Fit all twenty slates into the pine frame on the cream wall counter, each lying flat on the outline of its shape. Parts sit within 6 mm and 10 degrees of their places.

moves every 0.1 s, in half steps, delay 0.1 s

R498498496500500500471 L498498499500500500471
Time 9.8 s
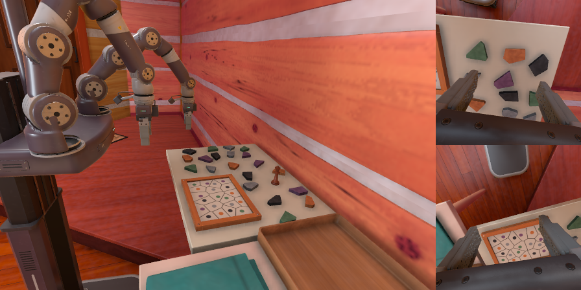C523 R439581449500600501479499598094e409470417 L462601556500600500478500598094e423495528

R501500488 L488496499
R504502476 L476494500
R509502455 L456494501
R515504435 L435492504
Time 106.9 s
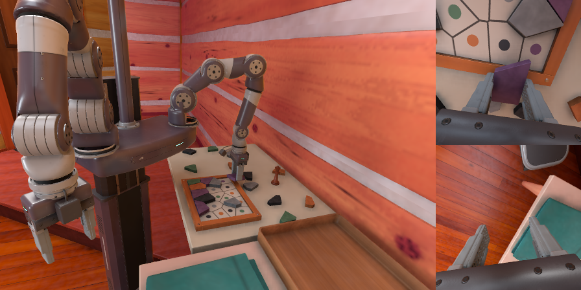C523 R435595336500600500559500581065e423482376 L527641496501600500468500595046e535515497

L449504519
L466506512
L481506507500500500500
L492504502
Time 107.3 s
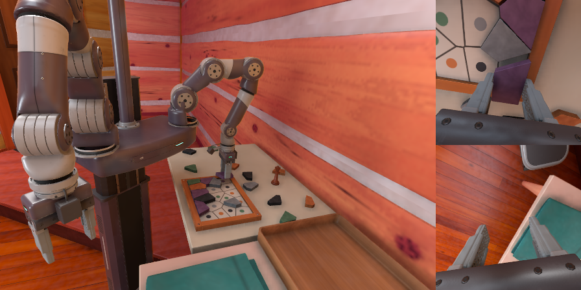C523 R435595336500600500559500581065e423482375 L516642500500600500468500595046e534518504

hold
hold
L499498502
hold
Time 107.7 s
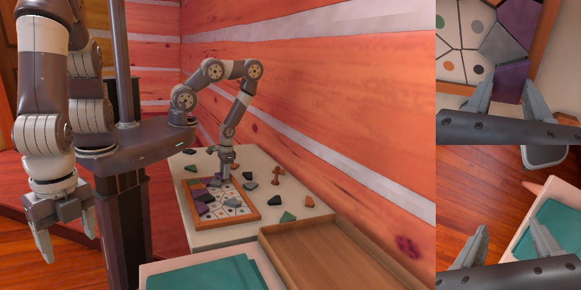C523 R435595336500600500559500581065e423482375 L515643500500600500468500595046e534520505

L498500500
L498506499
L498512500
L498520500
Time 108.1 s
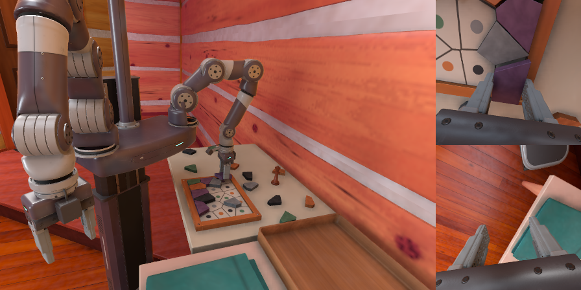C523 R435595336500600500559500581065e423482375 L515644500500600500468500595046e535521505

L498524500
L500520500
L498512500
hold
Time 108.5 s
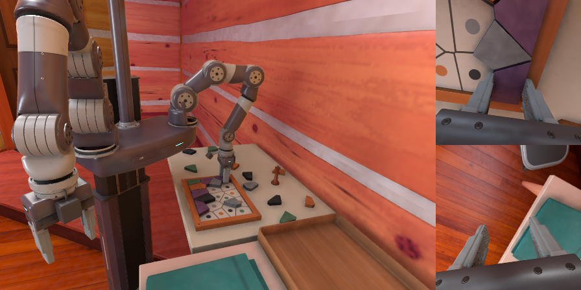C523 R435595336500600500559500581065e423482375 L515649500500600500468500595046e536526505

hold
hold
L498504500500500500510
L498504500500500500505
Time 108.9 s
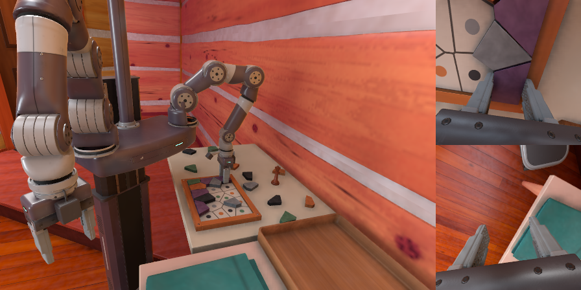C523 R434595336500600500559500581065e423482375 L515649500500600500468500595046e536526505

hold
hold
L500500500
L500486500
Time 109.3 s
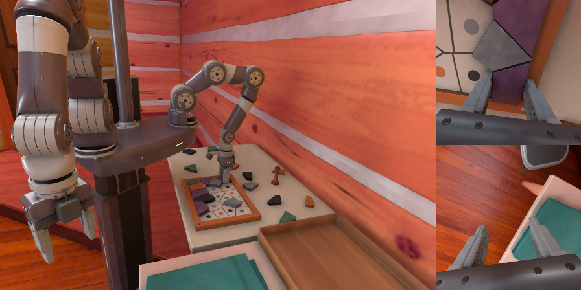C523 R435595336500600500559500581065e423482375 L515649500500600501469499595051e536526505

L500468500
L505468503
L512478507500502500527
L529490518500504500500
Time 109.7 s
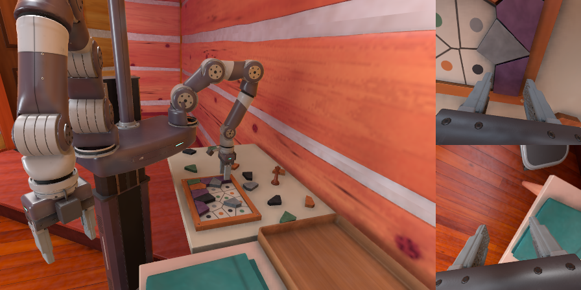C523 R435595336500600500559500581065e423482375 L516644500500600500469500595051e534521505

L544496526500504500500
L562500536500508500500
L574500542500510500500
L577498545500510500500
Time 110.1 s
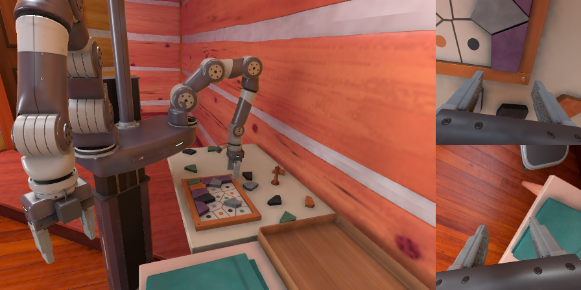C523 R435595336500600500559500581065e423482375 L527643507500600500474500596078e533517508

L577498545500510500500
L567506539500508500500
L557514531500506498500
L541516523500506498500
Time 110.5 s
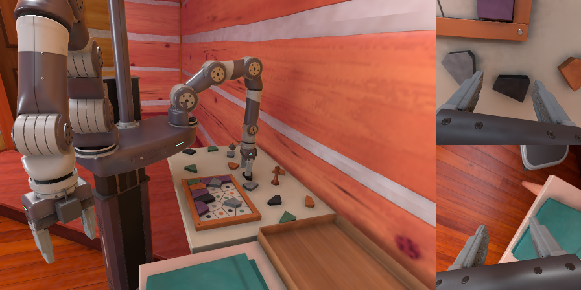C523 R435595336500600500559500581065e423482375 L544644516499600500480500598078e534518512

L524512515
L508508506
L500502502
L498498500
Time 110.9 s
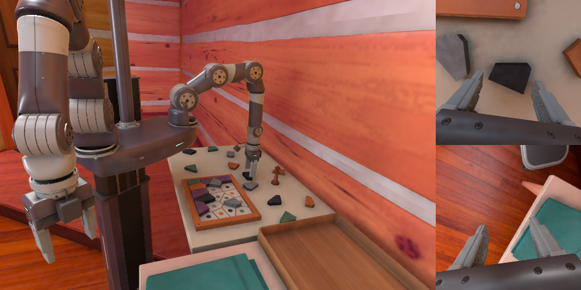C523 R435595336500600500559500581065e423482375 L549647519500600499482501598078e535522514

hold
hold
L498508500
L498518499
L498522499
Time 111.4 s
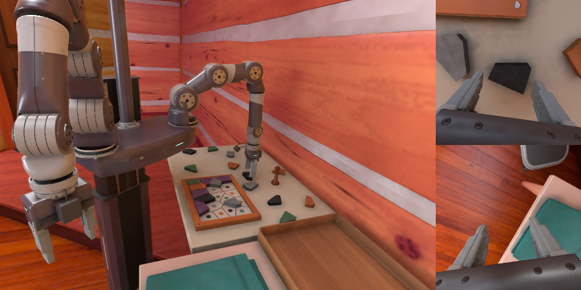C523 R435595336500600500559500581065e423482375 L549648519500600500482500598078e536524514

L498520500
L498512500
L498504500
hold
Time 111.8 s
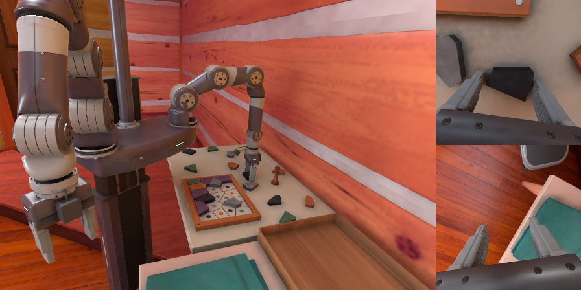C523 R435595336500600500559500581065e423482375 L549652519500600500482500598078e537527515

hold
L498498500500502500481
hold
hold
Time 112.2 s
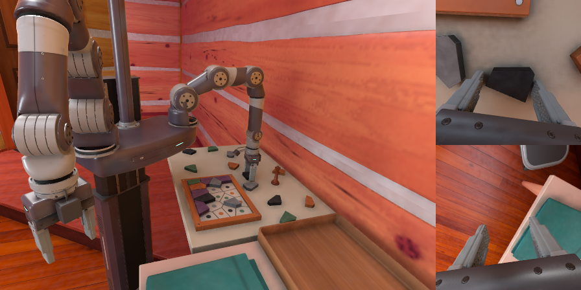C523 R435595336500600500559500581065e423482375 L549652519500600500483500599068e537527515

L498498499
L498496499
L498478500
L498458500
L494454493500502500500
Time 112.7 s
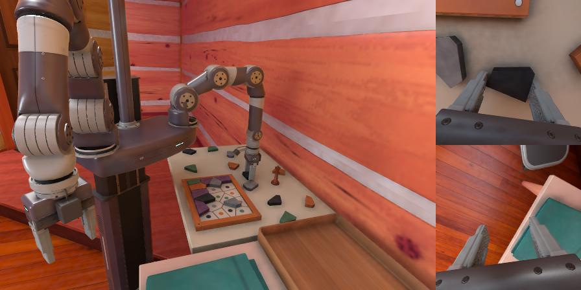C523 R435595336500600500559500581065e423482375 L549651519500600500483500599067e536525514

L488460484500506500500
L480468468500512500500
L472478451500518500500
L463488433500524500500
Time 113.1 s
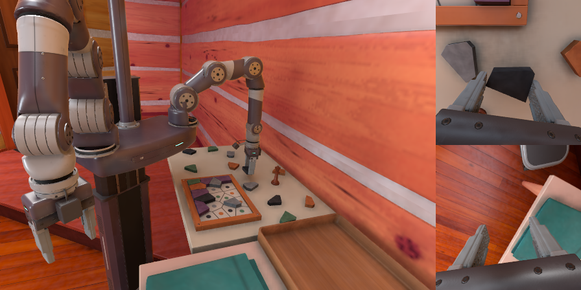C523 R435595336500600500559500581065e423482375 L546642513501600500490500599067e534516508

L454494421500528500500
L450496415500530500500
L450498413498532500500
Re500500502 L450500413498532500500e509502420
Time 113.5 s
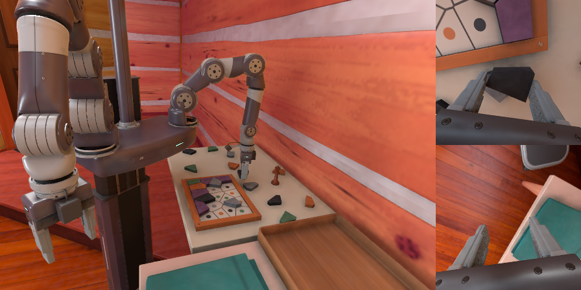C523 R435595336500600500559500581065e423482376 L536641496501600501512499599067e535514493

L450500415498532500500
L450500415498532500500
L450498415498532500500
L448498414498532500500
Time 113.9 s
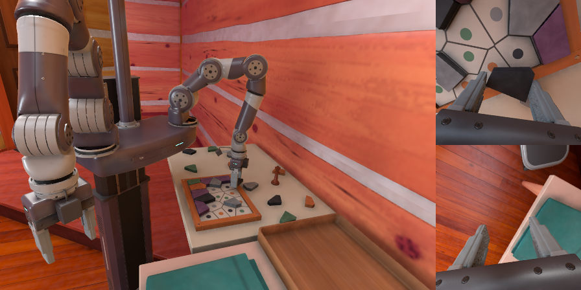C523 R435595336500600500559500581065e423482376 L527641479501600501533499594067e534515477

L450498413498532500500
L450500415498532500500
L450500415498532500500
L450500415499532502500
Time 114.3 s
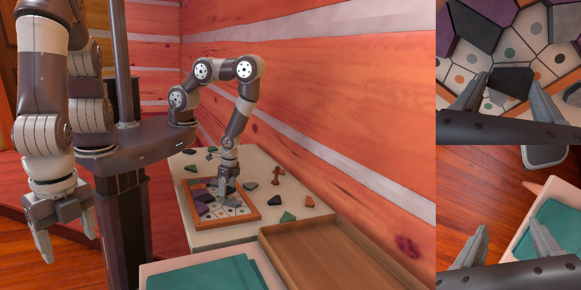C523 R435595336500600500559500581065e423482376 L514641457501600501557499582067e521515448

L452498415499532502500
L456498420498530500500
L460500428498526500500
L467506440498522500500
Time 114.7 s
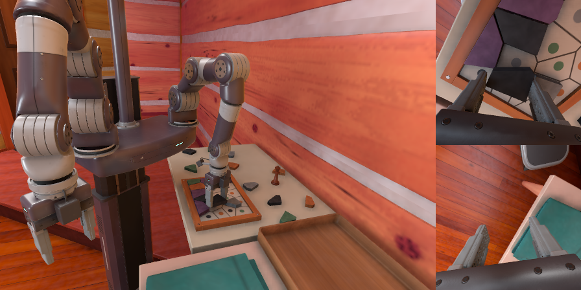C523 R434595336500600500559500581065e423482376 L505641441501600501573499568067e509515435

L475510457499518502500
L485510473499510502500
L492508485498506500500
L497504495
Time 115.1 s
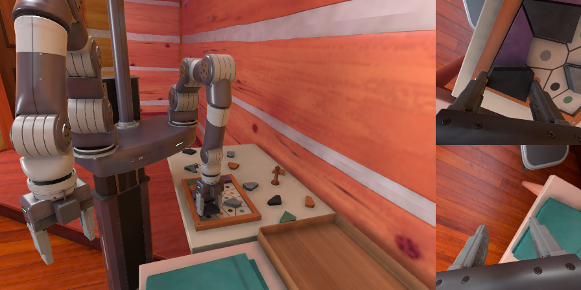C523 R434595336500600500559500581065e423482376 L499643430500600500582500558067e500517428

hold
hold
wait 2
L501500504
hold
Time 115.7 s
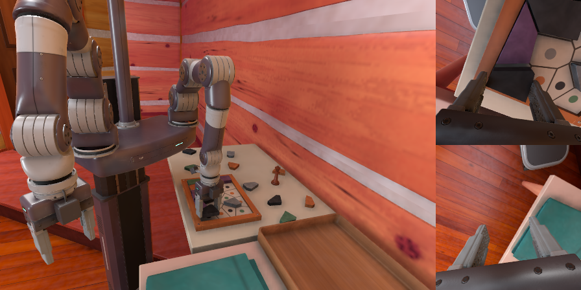C523 R434595336500600500559500581065e422482376 L499643429500600500582500557067e500517427

L501498504
hold
hold
L499502502
L499506504
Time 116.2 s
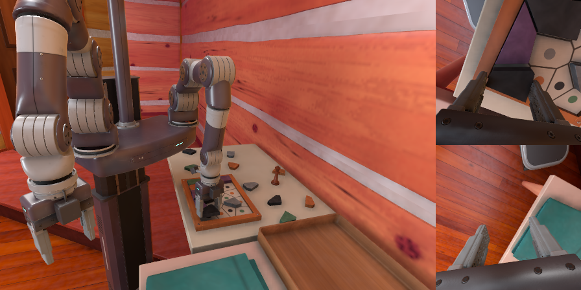C523 R434595336500600500559500581065e423482376 L499643430500600500582500557067e500517428

L501514504
L500520502
L499520502
L499514502
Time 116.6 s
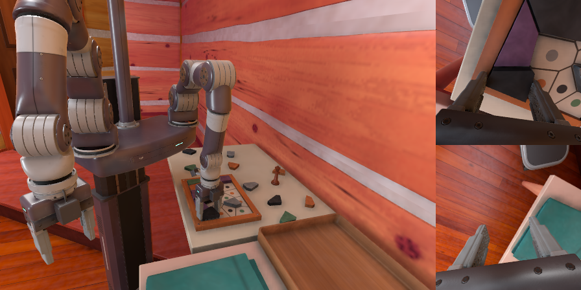C523 R435595336500600500559500581065e423482376 L499647430500600500582500557067e501522426

hold
hold
hold
L500502502500500500510
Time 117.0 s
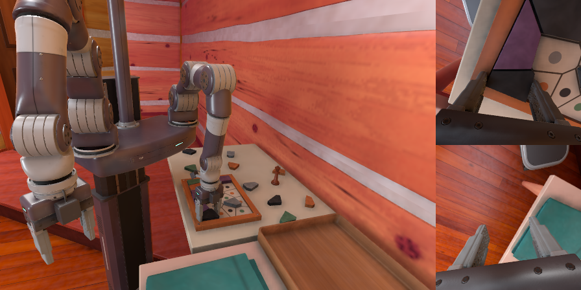C523 R434595336500600500559500581065e423482376 L499649430500600500582500557067e501522426

L500502502500500500505
hold
hold
L499490504
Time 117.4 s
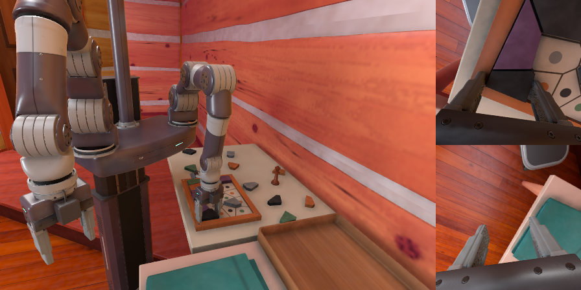C523 R434595336500600500559500581065e423482376 L499649430500600500582500557072e501523426

L499472502
L503466503
L512476507500498500500
L528488514500494500512
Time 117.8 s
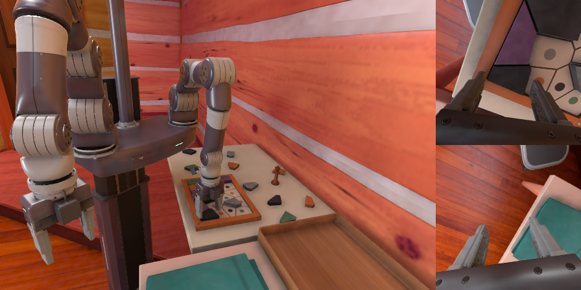C523 R434595336500600500559500581065e423482376 L500644430500600500582500557072e501518427

L548496519500490500500
L569498528500486500500
L585498535500484500500
L594500539500482498500
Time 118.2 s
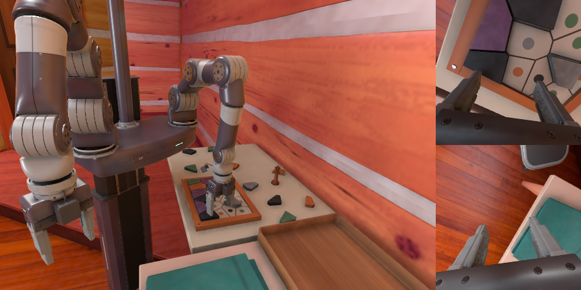C523 R435595336500600500559500581065e423482376 L515643436499600500576501565084e514516437

L598500540501482498500
L596498538502482500500
L595498536500480498500
L596498538500480498500
